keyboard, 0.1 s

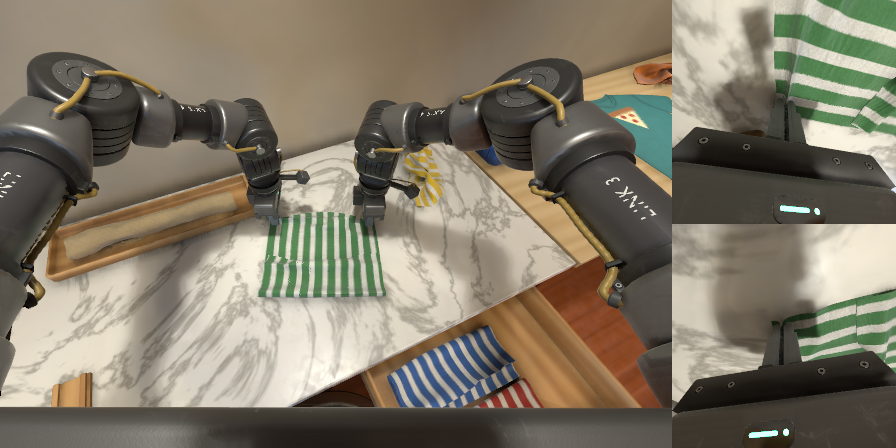R 84 630 464, 0 100 0, 0 0 -100, 2. L -156 630 467, 0 100 0, 0 0 -100, 2. Base. Head 0 54. Camera 1464, 0 81 58, 100 0 0

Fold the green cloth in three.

R> x2 L> x2
